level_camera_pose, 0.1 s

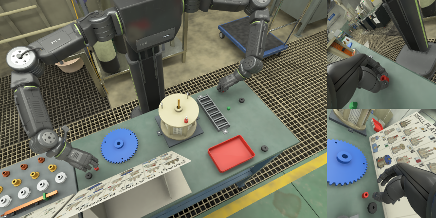R -335 741 257, 1 100 0, 96 0 -29, 24, tips 13 21 105, 20 57 106, 5 58 105, -8 33 55, -18 33 50. L 278 809 672, -1 100 0, 100 1 7, 8, tips 12 -28 104, 20 -47 106, 5 -49 105, -8 -34 49, -18 -33 44. Base. Camera 824, -5 82 57, 100 6 0
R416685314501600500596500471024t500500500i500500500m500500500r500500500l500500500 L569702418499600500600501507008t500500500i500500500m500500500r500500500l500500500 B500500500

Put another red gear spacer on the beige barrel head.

R415686314500600500596500472024 L569702418499600500600501507000t501493498i499506498m500503499l500499499
